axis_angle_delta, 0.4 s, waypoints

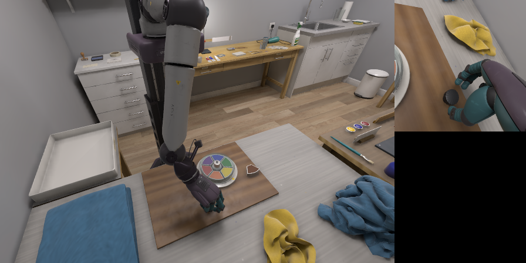R 591 -95 59, 0 0 -100, 87 50 -1, 41, tips 15 19 124, 24 75 126, 6 75 125, -10 40 66, -22 39 59. Base. Camera 849 -266 638, -68 36 -64, 50 87 -3

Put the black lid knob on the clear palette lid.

position: 0.0 0.1 -2.0; rotation: 0.69 -0.15 0.71 0.7; gripper: 3.5; thumb: 0.0 0.4 0.0; index: 0.0 -0.3 0.0; middle: 0.0 -0.3 0.0; ring: 0.0 0.0 0.0; little: 0.0 0.0 0.0
base: 0.0 0.0 0.0
